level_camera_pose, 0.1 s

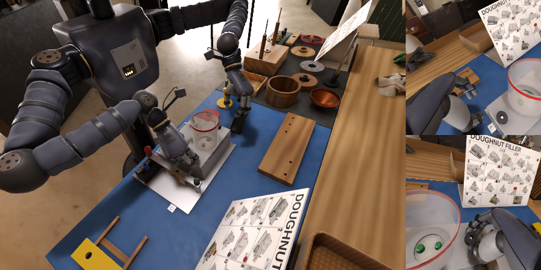R -67 515 370, 32 94 14, 41 0 -91, 15, tips 6 34 122, 27 63 126, 6 66 124, -11 43 56, -22 42 51. L 84 456 516, -23 95 -22, -68 0 74, 35, tips 15 -22 124, 23 -72 125, 6 -72 125, -10 -40 66, -22 -39 60. Base. Camera 625, -4 75 66, 100 5 0
R483629343532594514541500409015t500500500i500500500m500500500r500500500l500500500 L521614379477595478432500574035t500500500i500500500m500500500r500500500l500500500 B500500500

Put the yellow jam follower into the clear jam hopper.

R483629342531594514540500409020t501498500i500504500m500503500 Li500501499l501500499
